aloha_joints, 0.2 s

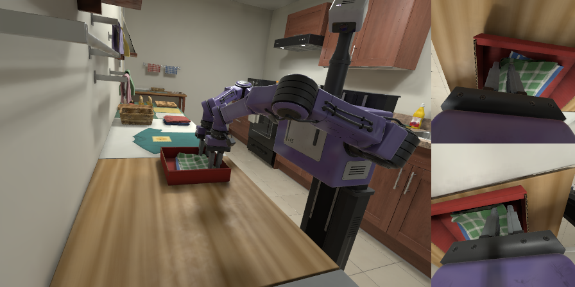R joints 146 75 28 129 -60 -89 -16, 397 -305 39, 5 0 -100, -100 2 -5, 20. L joints 112 -10 68 84 -44 -81 17, 400 -146 41, 5 0 -100, 100 -3 5, 20. Torso joints 647. Base. Camera 690 623 393, -33 -90 -30, -94 31 11
[1.958, -0.178, 1.192, 1.460, -0.760, -1.413, 0.301, 0.21, 2.556, 1.301, 0.480, 2.259, -1.053, -1.549, -0.273, 0.22, 0.647, 0.000, 0.000, 0.000]

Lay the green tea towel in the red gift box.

[1.974, -0.167, 1.216, 1.452, -0.699, -1.454, 0.292, 0.21, 2.595, 1.283, 0.484, 2.248, -0.961, -1.608, -0.265, 0.22, 0.647, 0.000, 0.000, 0.000]
